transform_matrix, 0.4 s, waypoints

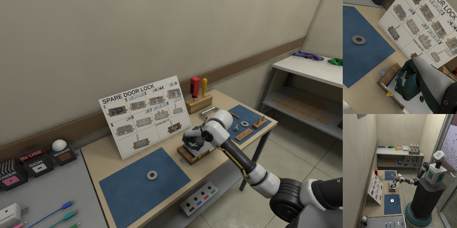R 549 -206 861, -2 2 -100, 100 0 -3, 0, tips 17 36 106, 19 55 108, 6 44 68, -10 42 61, -21 41 55. Base. Camera 288 238 1452, 51 -60 -61, -77 -63 -3
matrix: 0.005 1.000 -0.025 0.549 1.000 -0.004 0.024 -0.206 0.024 -0.025 -0.999 0.861; gripper: 0.000; thumb: 0.017 0.036 0.106; index: 0.019 0.055 0.108; middle: 0.006 0.044 0.068; ring: -0.010 0.042 0.061; little: -0.021 0.041 0.055
base: 0.000 0.000 0.000

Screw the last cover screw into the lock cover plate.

matrix: 0.005 1.000 -0.025 0.548 1.000 -0.004 0.025 -0.206 0.025 -0.025 -0.999 0.857; thumb: 0.018 0.039 0.105; index: 0.020 0.052 0.106; middle: 0.006 0.044 0.067; ring: -0.010 0.042 0.060
